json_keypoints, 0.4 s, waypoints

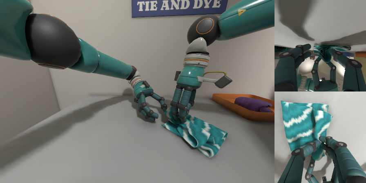R 457 -101 53, -11 13 -98, -68 71 18, 0, tips 0 -8 146, 12 5 147, -12 5 148. L 505 -42 31, -60 -57 -56, 69 -73 -1, 50, tips 0 34 145, 12 -33 146, -12 -33 146. Base. Head 6 17. Camera 195 9 207, 95 10 -29, 10 -99 0
{"right": {"points": [471.1, -117.5, 170.6, 464.3, -108.5, 50.8, 450.6, -94.3, 54.3], "thumb": [0.0, -8.4, 146.3], "index": [11.5, 4.8, 147.3], "middle": [-11.5, 5.4, 147.6]}, "left": {"points": [577.5, 26.1, 97.6, 528.8, -67.4, 30.6, 480.9, -16.8, 31.0], "thumb": [0.0, 34.1, 145.2], "index": [11.5, -32.8, 146.5], "middle": [-11.5, -32.6, 146.3]}, "base": [0.0, 0.0, 0.000], "head": [0.102, 0.298]}

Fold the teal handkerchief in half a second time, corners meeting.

{"right": {"points": [495.7, -143.1, 157.2, 466.3, -109.6, 45.3, 453.8, -96.8, 54.2], "thumb": [0.0, 4.6, 140.5], "index": [11.5, -5.8, 142.5], "middle": [-11.5, -5.5, 142.7]}, "left": {"points": [577.5, 26.2, 97.6, 529.0, -67.5, 30.6, 480.8, -16.7, 31.0], "thumb": [0.0, 33.6, 145.3], "index": [11.5, -33.1, 146.5], "middle": [-11.5, -32.8, 146.3]}}
